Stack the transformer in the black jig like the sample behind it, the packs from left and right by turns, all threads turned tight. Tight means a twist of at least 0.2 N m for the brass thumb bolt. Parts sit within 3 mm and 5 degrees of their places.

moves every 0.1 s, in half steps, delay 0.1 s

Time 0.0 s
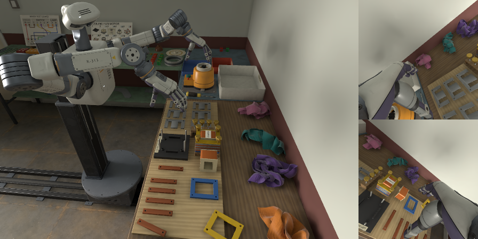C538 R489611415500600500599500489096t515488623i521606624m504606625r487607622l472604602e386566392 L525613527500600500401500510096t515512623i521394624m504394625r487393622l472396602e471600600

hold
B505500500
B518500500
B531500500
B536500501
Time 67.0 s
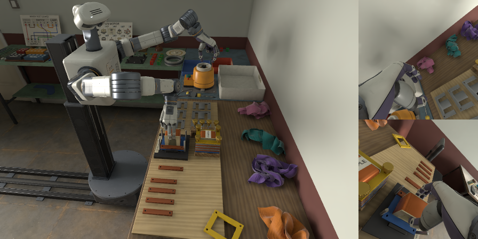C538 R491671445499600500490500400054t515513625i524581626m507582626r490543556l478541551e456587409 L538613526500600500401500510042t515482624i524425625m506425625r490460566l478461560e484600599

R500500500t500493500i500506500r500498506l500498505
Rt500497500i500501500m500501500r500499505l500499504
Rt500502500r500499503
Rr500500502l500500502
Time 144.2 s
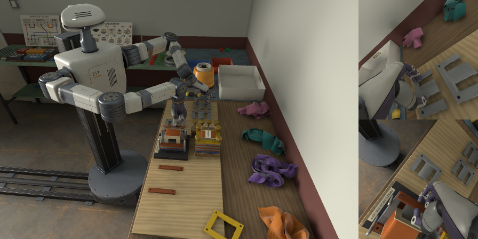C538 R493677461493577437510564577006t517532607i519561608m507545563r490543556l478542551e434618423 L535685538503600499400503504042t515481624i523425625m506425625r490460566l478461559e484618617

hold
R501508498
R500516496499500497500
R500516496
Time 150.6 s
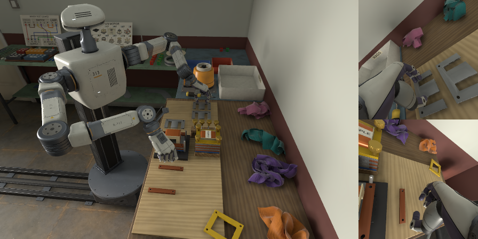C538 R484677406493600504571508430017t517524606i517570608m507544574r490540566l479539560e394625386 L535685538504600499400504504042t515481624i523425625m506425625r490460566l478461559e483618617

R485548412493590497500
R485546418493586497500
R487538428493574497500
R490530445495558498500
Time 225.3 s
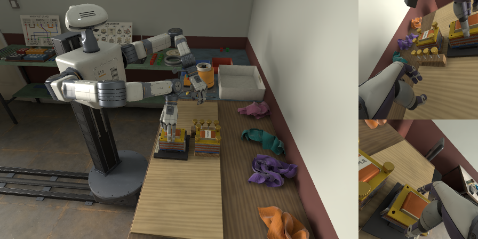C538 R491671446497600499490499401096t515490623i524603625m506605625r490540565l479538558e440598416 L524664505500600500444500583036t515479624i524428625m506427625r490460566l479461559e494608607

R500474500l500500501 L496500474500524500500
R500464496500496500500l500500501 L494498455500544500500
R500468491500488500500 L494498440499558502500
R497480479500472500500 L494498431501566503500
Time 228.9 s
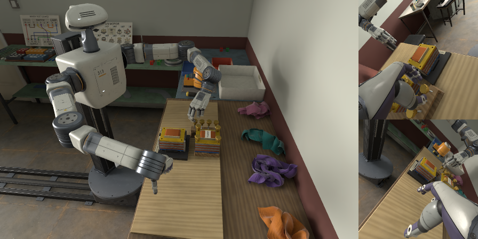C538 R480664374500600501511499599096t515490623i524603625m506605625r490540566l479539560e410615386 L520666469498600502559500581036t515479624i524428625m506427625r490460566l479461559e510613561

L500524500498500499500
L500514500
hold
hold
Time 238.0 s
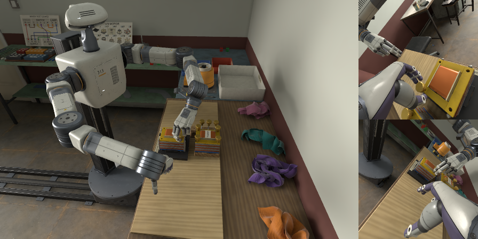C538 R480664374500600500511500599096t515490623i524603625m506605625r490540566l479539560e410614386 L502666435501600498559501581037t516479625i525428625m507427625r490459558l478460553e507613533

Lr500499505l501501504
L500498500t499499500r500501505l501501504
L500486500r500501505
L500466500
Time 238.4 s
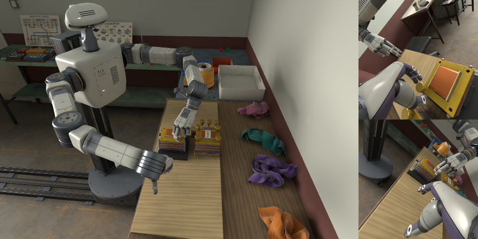C538 R480664374500600500511500599096t515490623i524603625m506605625r490540566l479539560e410614386 L502665435501600498559501580036t515479624i524428625m507428625r490460565l479461559e507613533

L510456511500488500500l500500501
L530462536502470501500
L550476560502450501500e515460584
L564490577504436502500e511456595
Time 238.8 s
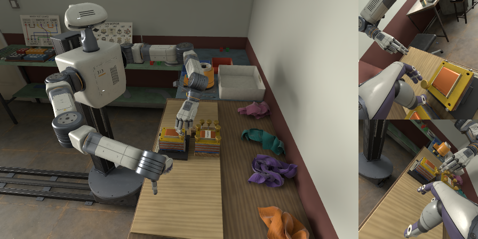C538 R480664374500600500511500599096t515490623i524603625m506605625r490540566l479539560e410614386 L507658441502600499543500590036t515478624i524428625m507428625r490460566l479461560e509606543

L569498584504430502500e505456599
L569502584504428502500e498458591
L566504581503430503500e493460578
L565510578505432504500
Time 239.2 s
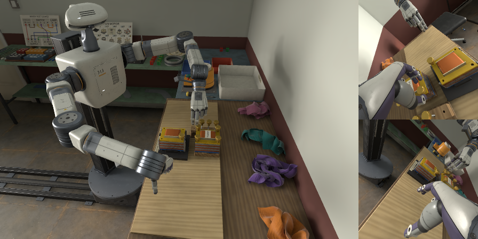C538 R480664374500600500511500599096t515490623i524603625m506605625r490540566l479539560e410614386 L521658458500600502494498600036t515478624i524428625m507428625r490460566l479461560e509598562

L553524562503446503500
L530540536502468501500
L511540514
L504522502
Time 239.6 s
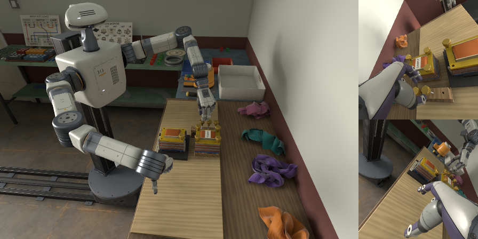C538 R480664374500600500511500599096t515490623i524603625m506605625r490540566l479539560e410614386 L529664467498600503468497595036t515478624i524428625m507428625r490460566l479461560e508597568

L501506498
hold
L497500501500498500500
L500500500
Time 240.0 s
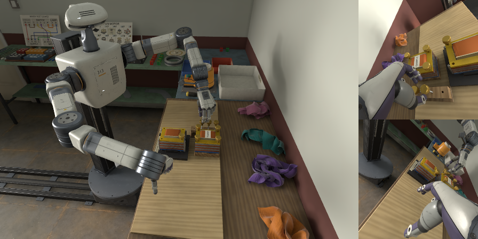C538 R480664374500600500511500599096t515490623i524603625m506605625r490540566l479539560e410614386 L529665467498600503468497595036t515478624i524428625m507428625r490460566l479461560e508597568

hold
hold
hold
L500512500502502501500
L500524500
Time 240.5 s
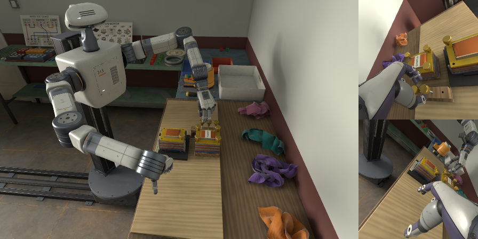C538 R480664374500600500511500599096t515490623i524603625m506605625r490540566l479539560e410614386 L529665467498600503467497594036t515478624i524428625m507428625r490460566l479461560e508597568

L499530502
L497526501502500501500e501502494
L497516501
hold
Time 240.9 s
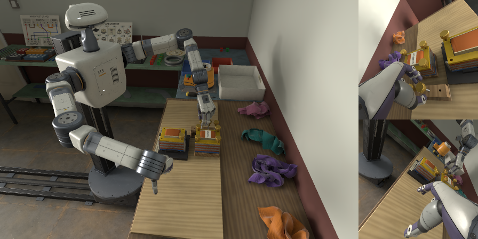C538 R480664374500600500511500599096t515490623i524603625m506605625r490540566l479539560e410615386 L528671467497600504468495595036t515478624i524428625m507428625r490460566l479461560e508599566

hold
Lt500495500i500505500m500505500
hold
Lt500495500i500505500m500505500
Lt500495500i500505500m500505500
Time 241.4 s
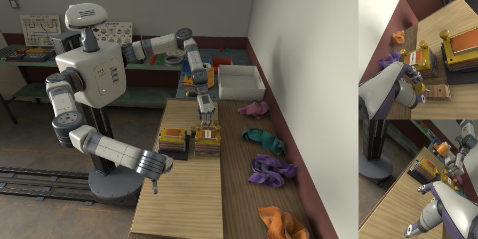C538 R480664374500600500511500599096t515490623i524603625m506605625r490540566l479539560e410614386 L528671467497600504468495595028t515474624i524432625m507432625r490460566l479461560e508599566

Lt500496500i500505500m500505500
Lt500496500i500505500m500505500
Lt500501500i500505500m499500500
Lt501494499i499502500m499503499
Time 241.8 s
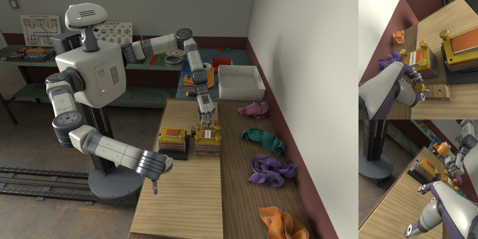C538 R480664374500600500511500599096t515490623i524603625m506605625r490540566l479539560e410614386 L528671467497600504468495595022t515472625i524436626m507436626r490460566l479461560e508599566

Lt501486496i499504498m499506497r500500497l500500498
Lt502480494i499506497m500508496l501500497
Lt501485495m500507497r500500497
Lt501485496i499508498m500508497r500500497l501499497
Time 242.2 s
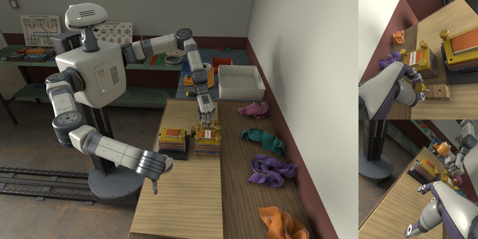C538 R480664374500600500511500599096t515490623i524603625m506605625r490540566l479539560e410614386 L528671467497600504468495595019t515470624i524437625m506436625r490460564l479461558e508599566

L500500500r500500497
Lt501485496l500500498
Lt501484495r500500497l500500498
Lm500509497l500500498
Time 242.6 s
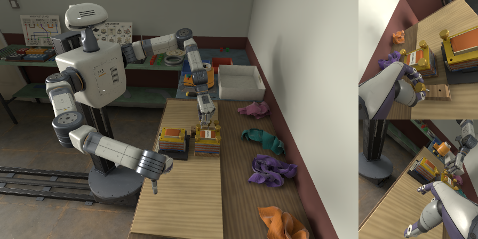C538 R480664374500600500511500599096t515490623i524603625m506605625r490540566l479539560e410614386 L528671467497600504468495595019t515470624i524437625m506436625r490460561l479460555e508599566

Lt501483495r500499497l500499498
L500490500i498508498l500499498
L501474498i498509497
L501454498t501482494r499499499
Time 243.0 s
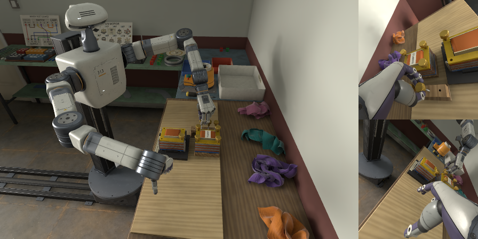C538 R480664374500600500511500599096t515490623i524603625m506605625r490540566l479539560e410614386 L529670467497600504468495595019t515470624i524437626m506436625r490459558l479459552e508599567

L501434498m499510496l500499499
L485426489498500499500t502480494i498510497m499511496
L456432476r500499499e491458491
L429444463497500497500m500510496e489452475
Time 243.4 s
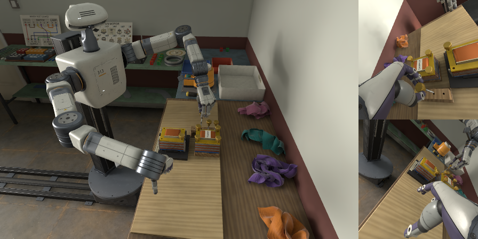C538 R480664374500600500511500599096t515490623i524603625m506605625r490540566l479539560e410614386 L525656465497600503468496595018t515470624i524437625m505437625r490458557l478458551e507592567

L413448454497500497500r500499499e488452468
L412456453496500498500e488460464
L425464461e489466466
L446486473498500499500e492478474
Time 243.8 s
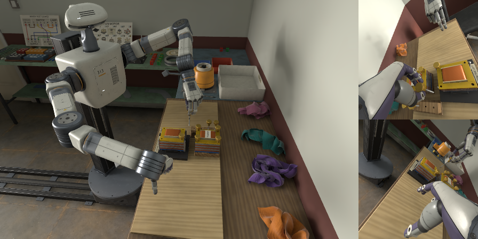C538 R480664374500600500511500599096t515490623i524603625m506605625r490540566l479539560e410615386 L508646456500600501468499595018t515470624i524437625m506437625r490458556l478458551e504583560

L470510484
L486522492
L496514498
hold
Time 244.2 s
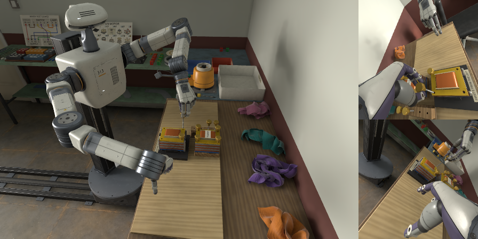C538 R480664374500600500511500599096t515490623i524603625m506605625r490540566l479539560e410614386 L504649454500600501468499595018t515470624i524437625m506437625r490458556l478458551e504583557

hold
hold
L500502500498500499500
L500508500t501480494r500499500
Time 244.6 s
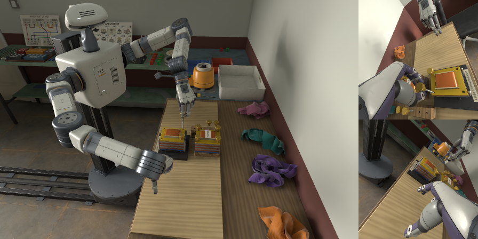C538 R480664374500600500511500599096t515490623i524603625m506605625r490540566l479539560e410614386 L504648454500600501468499595018t515470624i524437625m506437625r490458556l478458551e504583557

L499512502498500499500
L497512501498500499500
L497512501
L500512500
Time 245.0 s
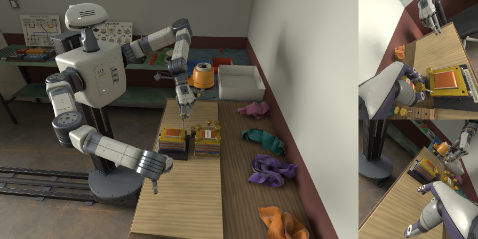C538 R480664374500600500511500599096t515490623i524603625m506605625r490540566l479539560e410614386 L503651454501600499468501595018t515470624i524437625m506437625r490457556l478458551e505584558

L502512501
L500512500
L500512500
L500512500
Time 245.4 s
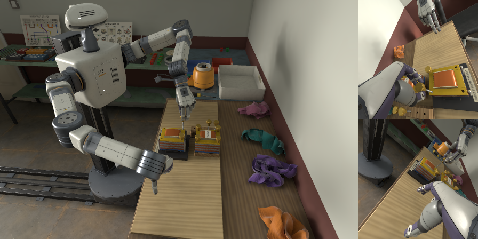C538 R480664374500600500511500599096t515490623i524603625m506605625r490540566l479539560e410614386 L504653454500600499468501595018t515470624i524437625m506437625r490457556l478458551e505585558

L500510500
L500512500
L500512500
L500512500
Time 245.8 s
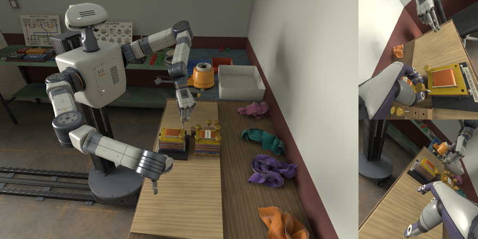C538 R480664374500600500511500599096t515490623i524603625m506605625r490540566l479539560e410614386 L504656454500600499468501595018t515470624i524437625m506437625r490457556l478458551e506586557

L500512500
L500512500t500480493e500498496
L500510500
L498510499
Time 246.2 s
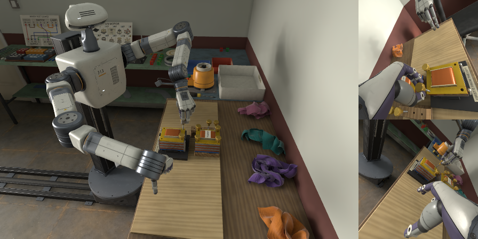C538 R480664374500600500511500599096t515490623i524603625m506605625r490540566l479539560e410614386 L504658454500600499468501595018t514470624i524437625m506437626r490457556l478458551e506587556

L498512499
L500512500
L500512500
L500512500
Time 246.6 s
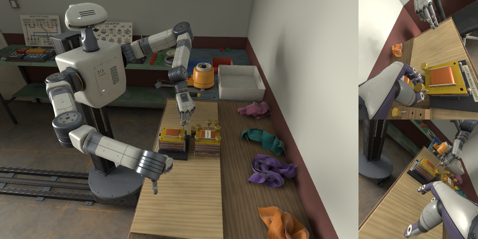C538 R480664374500600500511500599096t515490623i524603625m506605625r490540566l479539560e410614386 L504661454500600499468501595018t514470624i524437625m506437626r490457556l478458551e506588556

L500512500
L500512500
L500510500
L500510500
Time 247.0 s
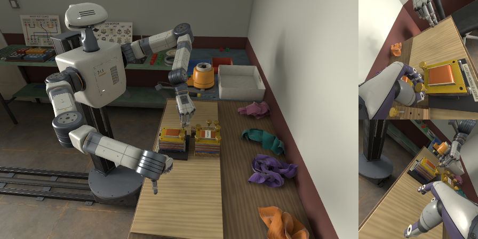C538 R480664374500600500511500599096t515490623i524603625m506605625r490540566l479539560e410614386 L504663454500600499468501595018t514470624i524437625m506437626r490457556l478458551e507589556

L500512500
L500512500
L500512500
hold
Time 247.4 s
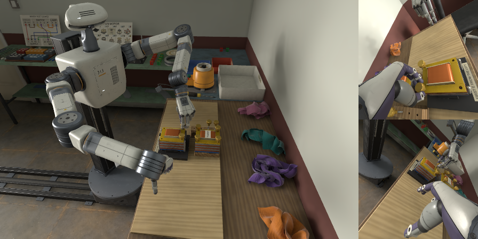C538 R480664374500600500511500599096t515490623i524603625m506605625r490540566l479539560e410614386 L504666454500600499468501595018t514470624i524437625m506437625r490457556l478458551e507591555

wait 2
Lt501489497i499505498m500506498
Lt500499500i500501500m500501500
Lt500502500i500498500m500498500
Lt500504500i500496500m500496500
Lt500508500i500491500m500491500r500501502l500501501
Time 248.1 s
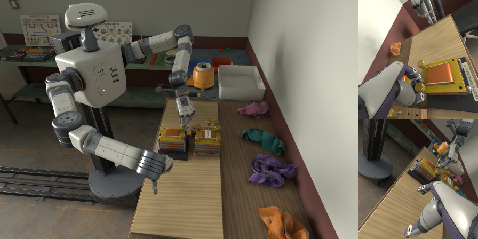C538 R480664374500600500511500599096t515490623i524603625m506605625r490540566l479539560e410614386 L504666454501600499468501595023t514473624i524435625m506434626r490457556l478458551e507591555

Lt501508500i500490500m500491500r500502503l501502503
Lt501505500i500494500m500495500r500503504l501502506
Lt501501500r500501506l500500504
Li500501500r500500504l500501503
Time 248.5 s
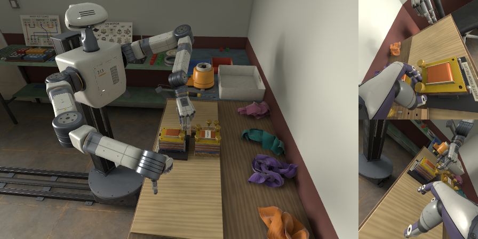C538 R480664374500600500511500599096t515490623i524603625m506605625r490540566l479539560e410614386 L504666454500600499468501595038t515479624i524427625m506427626r490459560l479460555e507591555

Lm501501500r500500502l500500502
Lr500500502
Lr500500502l500500502
L500488500r500500502
L500468500r500500502
